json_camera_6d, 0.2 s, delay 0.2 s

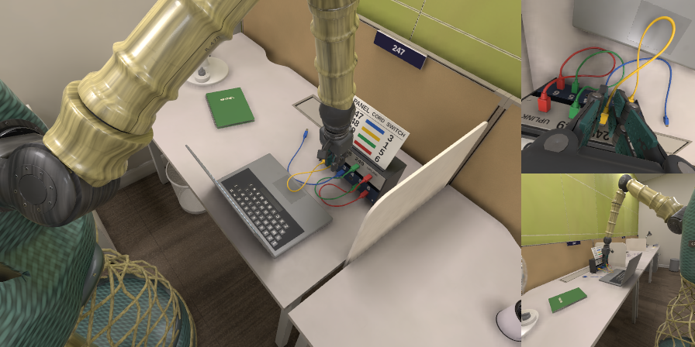R 226 -38 1025, 16 51 84, -59 -63 50, 13. Base. Camera 895, 1 -63 -78
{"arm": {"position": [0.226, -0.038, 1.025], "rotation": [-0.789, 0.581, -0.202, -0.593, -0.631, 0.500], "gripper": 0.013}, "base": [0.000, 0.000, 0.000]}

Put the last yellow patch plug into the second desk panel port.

{"arm": {"position": [0.237, -0.043, 1.030], "rotation": [-0.789, 0.585, -0.187, -0.588, -0.632, 0.504], "gripper": 0.006}, "base": [0.000, 0.000, 0.000]}
